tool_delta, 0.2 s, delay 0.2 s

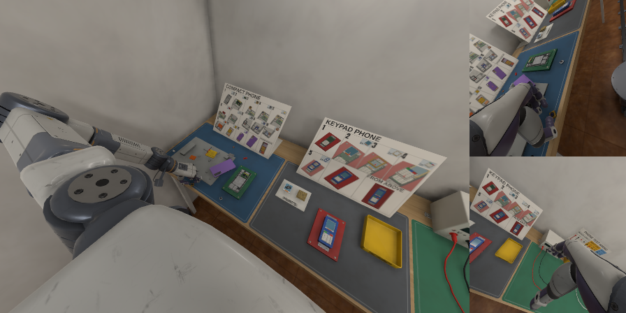R 554 273 -64, 0 100 0, 62 0 78, 96, tips 15 -12 123, 21 106 124, 4 106 125, -13 107 122, -28 104 102. L -212 677 396, 0 100 0, -99 0 -17, 10, tips 18 -29 106, 18 -65 108, 6 -44 74, -10 -40 66, -22 -39 60. Head 39 50. Camera 1544, 0 77 64, 100 0 0

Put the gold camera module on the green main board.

R500500500 L500500508500500500501t500500500i500500500m500500500r500500500l501500500
